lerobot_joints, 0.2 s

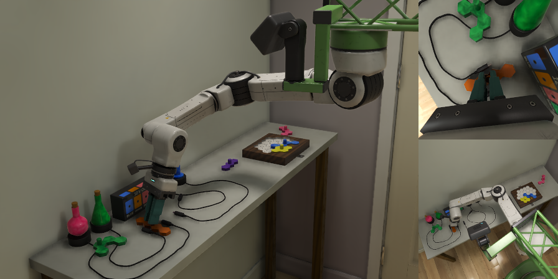R joints 20 83 -101 88 -101 58 10, 810 291 831, 17 31 -94, 88 -48 0, 12. Torso joints 370. Base. Camera 142 1310 1484, 40 -85 -34, -91 -42 -4
{"j1.pos": 19.7, "j2.pos": 82.5, "j3.pos": -101.4, "j4.pos": 88.1, "j5.pos": -100.6, "j6.pos": 58.0, "j7.pos": 9.8, "grip.pos": 13, "t1.pos": 370.1, "forward.pos": 0.0, "left.pos": 0.0, "turn_left.pos": 0.0}

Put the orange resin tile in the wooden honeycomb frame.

{"j1.pos": 19.8, "j2.pos": 82.9, "j3.pos": -101.2, "j4.pos": 88.4, "j5.pos": -100.3, "j6.pos": 58.3, "j7.pos": 9.9, "grip.pos": 0, "t1.pos": 370.2, "forward.pos": 0.2, "left.pos": 0.1, "turn_left.pos": 0.0}
